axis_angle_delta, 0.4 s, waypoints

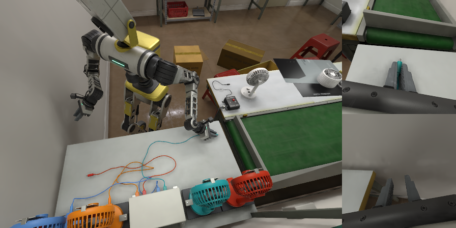R 359 -221 86, 67 -41 -62, -52 -85 0, 27. L -15 540 15, -42 68 -60, 85 53 0, 10. Base. Camera 504 507 885, -48 -27 -83, -51 86 2

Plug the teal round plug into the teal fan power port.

right position: -0.6 -0.8 0.1; rotation: 0.05 0.04 -1.00 3.8
left position: 0.6 0.0 1.3; rotation: -0.15 -0.14 -0.98 3.6; gripper: 0.0
base: 0.0 0.0 0.0
